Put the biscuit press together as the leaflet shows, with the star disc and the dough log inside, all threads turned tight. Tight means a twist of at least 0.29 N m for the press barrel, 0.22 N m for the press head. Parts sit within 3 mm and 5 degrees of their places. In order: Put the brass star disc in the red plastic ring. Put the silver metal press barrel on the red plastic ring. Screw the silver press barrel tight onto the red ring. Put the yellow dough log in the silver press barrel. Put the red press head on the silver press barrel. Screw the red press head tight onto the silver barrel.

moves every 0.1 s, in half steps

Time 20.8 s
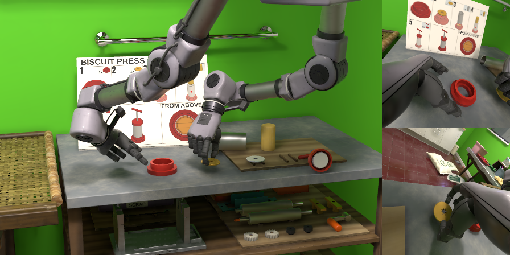C515 R507636669499600501457500410028t515517609i524576610m505545563r488542557l472540552e583571660 L459630665570568520531497405094t515509624i525402627m505398625r489460566l473462560e486555593

hold
hold
R483494503494498494500
R461488505489496488500
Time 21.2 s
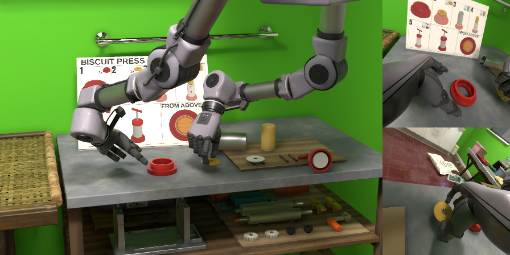C515 R506636669501600499457500410028t515517609i524576610m505545563r488543556l472541551e582570660 L459630665570568520531497405094t515509624i525402627m505398625r489460566l473462560e486555593

R429480506488492489500
R412478502493488493500
R405482499498486496500
R403486498498486499500
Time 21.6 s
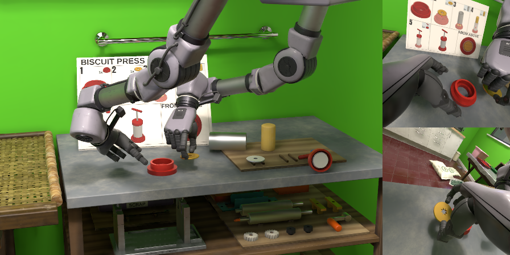C515 R490632669507600494464497407028t515517609i524576610m505545563r488543555l472541551e561566666 L459630665570568520531497405094t515509624i525402627m505398625r489460566l473462560e486555593

R403484501500486500500
R411484503502486501500
R445500504
R480516501
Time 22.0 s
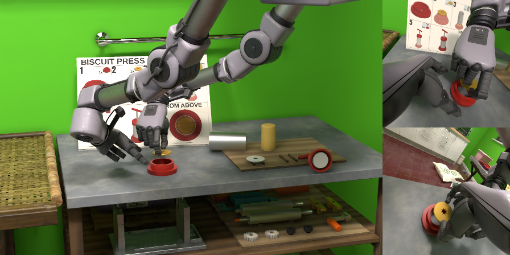C515 R472630670508600495473497404028t515517609i524576610m505545563r488543555l472541551e541556672 L458630665570568520531497405094t515509624i525402627m505398625r489460566l473462560e486555593

R503520499500500500500
R503508499
hold
hold
